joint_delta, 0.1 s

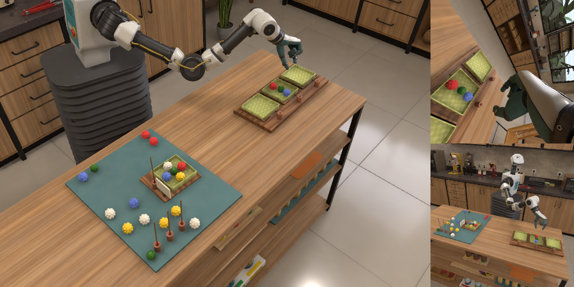R joints 56 40 76 31 -85 -38, 609 -555 182, 13 -40 -91, 95 30 0, 23, tips 15 20 124, 15 73 125, 6 44 74, -10 41 64, -22 40 58. Torso joints 256. Base. Camera -353 -1563 1095, 37 60 -71, 85 -52 0

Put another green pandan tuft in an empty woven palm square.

R542495491489467491499t500500500i500500500m500500500r500500501l501500500 B500500500
